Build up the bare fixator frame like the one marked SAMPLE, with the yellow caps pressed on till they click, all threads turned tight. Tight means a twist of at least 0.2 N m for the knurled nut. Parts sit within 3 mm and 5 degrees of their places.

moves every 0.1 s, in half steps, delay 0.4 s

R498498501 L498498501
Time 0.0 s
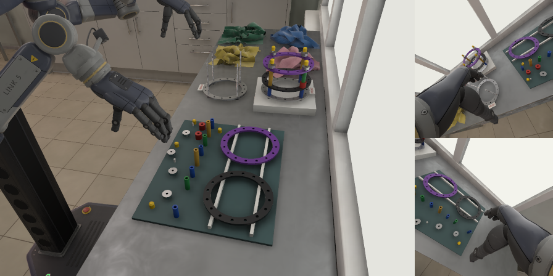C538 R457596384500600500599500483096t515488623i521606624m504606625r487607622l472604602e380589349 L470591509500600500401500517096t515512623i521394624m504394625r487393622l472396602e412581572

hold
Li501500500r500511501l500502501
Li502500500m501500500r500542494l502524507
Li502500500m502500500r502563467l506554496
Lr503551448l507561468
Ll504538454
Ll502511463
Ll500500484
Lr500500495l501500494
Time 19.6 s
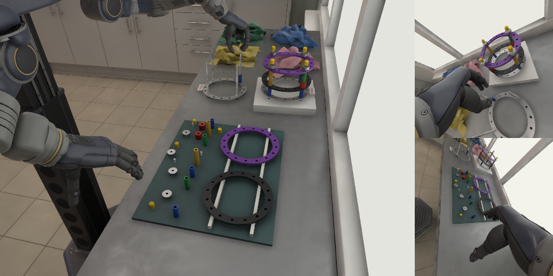C538 R444604352500600500576500565096t515488623i521606624m504606625r487607622l472604602e366598345 L519612524501600502403502478027t515475625i524432626m506432625r490460566l479461559e443583576

L466518404500510500500e558508447
L466518404498508501500e559508440
L466518404498508501500e558508432
L466518404498510501500e554508427
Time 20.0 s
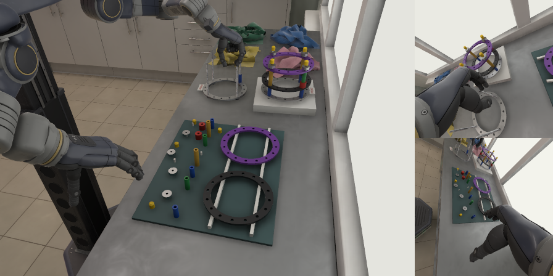C538 R444604352500600500576500565096t515488623i521606624m504606625r487607622l472604602e366598345 L512616502501600502401501484027t515475625i524432626m506432625r490460566l479461559e453584569

L466516404500510500500e552508422
L466516404500508500500e548508414
L468518403498510501500e539508414
L468518403498510501500e532508412
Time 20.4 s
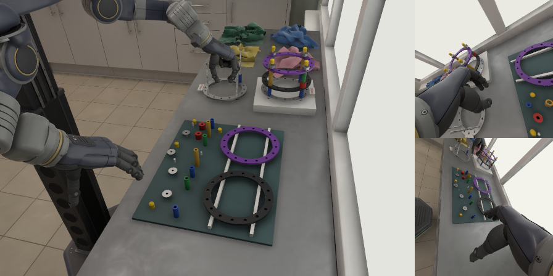C538 R444604352500600500576500565096t515488623i521606624m504606625r487607622l472604602e366598345 L505620481501600501400501491027t515475625i524432626m506432625r490460566l479461559e466586556

L466518404498508501500e526508407
L465518406500508500500e520504404
L467516406500510500500e513504408
L467516406497510499500e505504409
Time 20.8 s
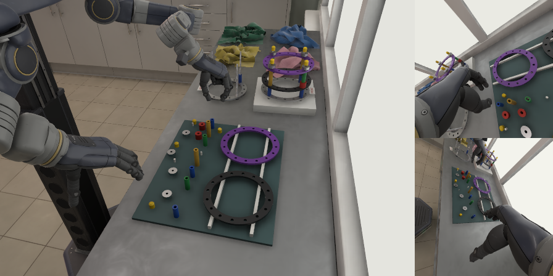C538 R444604352500600500576500565096t515488623i521606624m504606625r487607622l472604602e366598345 L498624459500600501400500498027t515475625i524432626m506432625r490460566l479461559e476588537

L467516406497510499500e499504409
L467516406498510501500e493500407
L468516409498508501500e487500414
L471516417497508499500e484498422
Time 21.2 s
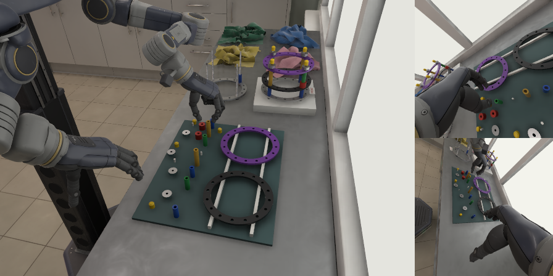C538 R444604352500600500576500565096t515488623i521606624m504606625r487607622l472604602e366598345 L490629437500600501400500505027t515475625i524432626m506432625r490460566l479461559e481589516

L476524434497508499500
L483530455498506501500
L489530479498504501500
L496526495500504500500
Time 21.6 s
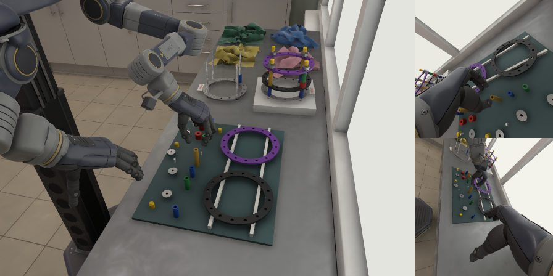C538 R444604352500600500576500565096t515488623i521606624m504606625r487607622l472604602e366598345 L483633416500600501401500512027t515475625i524432626m506432625r490460566l479461559e479589496

L498516501
hold
hold
hold
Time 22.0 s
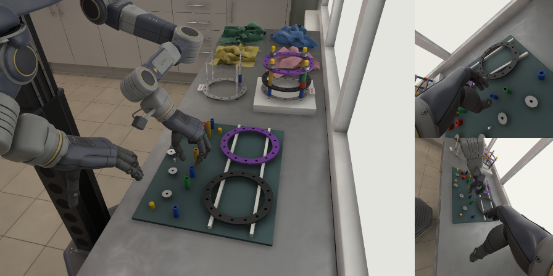C538 R444604352500600500576500565096t515488623i521606624m504606625r487607622l472604602e366598345 L480639407500600500401500516027t515475625i524432626m506432625r490460566l479461559e476591487

hold
hold
L500498506
hold
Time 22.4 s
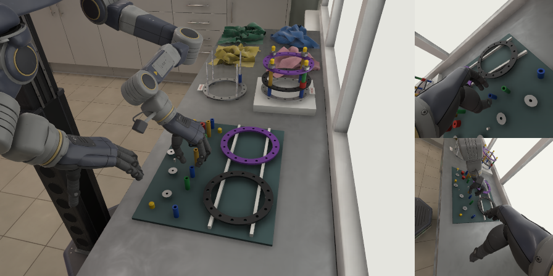C538 R444604352500600500576500565096t515488623i521606624m504606625r487607622l472604602e366598345 L480640407500600501401500516027t515475625i524432626m506432625r490460566l479461559e476592487

hold
hold
L496518502
L496536502
L496538502e494512502
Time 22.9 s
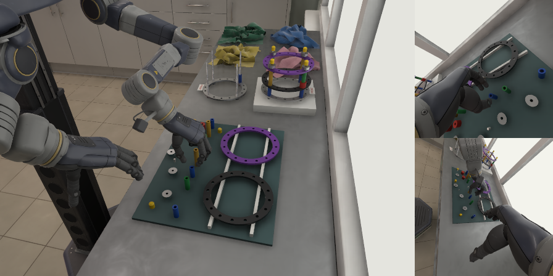C538 R444604352500600500576500565096t515488623i521606624m504606625r487607622l472604602e366598345 L480640407500600500401500516027t515475625i524432626m506432625r490460566l479461559e476592487

L499530503
L499516503
hold
L499498503497500499500
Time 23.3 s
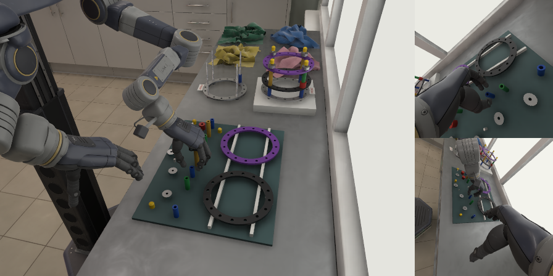C538 R444604352500600500576500565096t515488623i521606624m504606625r487607622l472604602e366598345 L480646407500600501401500516027t515475625i524432626m506432625r490460566l479461559e475594487

hold
L499500503500500500500
hold
Lt500495500i500505500m500504500
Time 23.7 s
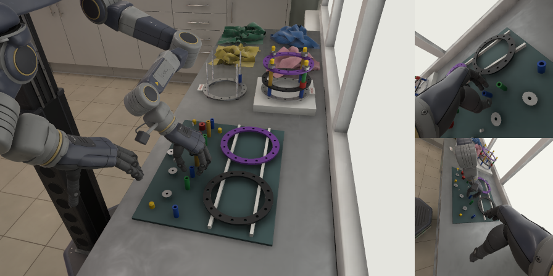C538 R444604352500600500576500565096t515488623i521606624m504606625r487607622l472604602e366598345 L480649407500600500401500516027t515475625i524432626m506432625r490460566l479461559e474595488

Lt500494500i500506500m500505500
Lt500494500i500506500m500505500
Lt500495500i500506500m500505500
Lt500495500i500506500m500505500
Lt500495500i500506500m500505500
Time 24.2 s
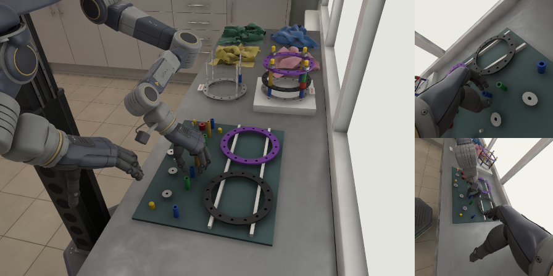C538 R444604352500600500576500565096t515488623i521606624m504606625r487607622l472604602e366598345 L480649407500600500401500516023t515472625i524435626m506434625r490460566l479461559e474595488

Lt500495500i500507500m500505500
Lt500499500i500507500m500501500
Lt500494498i499502499m500502499
Lt501490496i499502498m500504497r500500498l500500498
